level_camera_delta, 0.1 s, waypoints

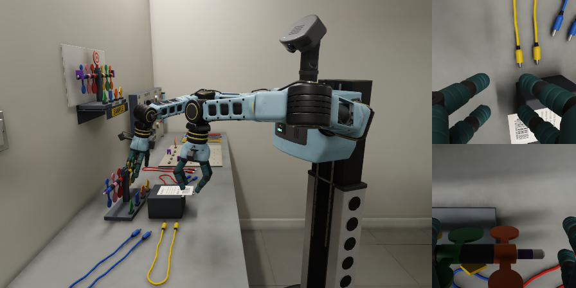R -313 375 1124, -21 98 2, 7 -1 100, 112, tips 19 -68 130, 19 65 131, -19 65 131, -19 -65 131. L -74 329 830, -14 99 2, -98 -14 13, 27, tips 19 22 131, 19 -22 131, -19 -22 131, -19 22 131. Base. Camera 470, 0 24 97, 100 0 0

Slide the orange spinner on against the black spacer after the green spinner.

R501500499499501500499t500498499i500501500m500501500r500500500 L500500500500502499501t500500500i500500500m500501499r500500500 B500500500
